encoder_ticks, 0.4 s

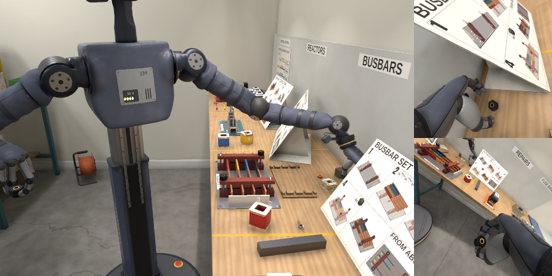R joints -10 62 31 120 97 -91 -35, 373 -371 1125, 0 -1 -100, 54 84 -1, 21, tips 15 27 124, 24 63 125, 6 63 125, -10 43 55, -22 42 51. L joints 22 51 1 53 62 -55 -27, 537 637 916, -1 -2 -100, -99 -12 1, 57, tips 16 -11 124, 24 -83 126, 6 -83 125, -10 -40 66, -22 -39 60. Torso joints 819. Base. Camera 1095 -295 1464, -81 47 -36, 50 86 -1
1938,2751,2401,3416,3148,1017,1646,21,15,27,124,24,63,125,6,63,125,-10,43,55,-22,42,51,2301,2629,2063,2655,2751,1422,1744,57,16,-11,124,24,-83,126,6,-83,125,-10,-40,66,-22,-39,60,819,0,0,2048

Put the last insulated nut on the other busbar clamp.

1939,2752,2400,3415,3148,1017,1646,7,16,42,120,22,55,123,6,57,123,-10,44,55,-21,42,51,2318,2619,2055,2629,2746,1434,1729,57,16,-11,124,24,-83,126,6,-83,126,-10,-40,66,-21,-39,60,819,0,0,2048
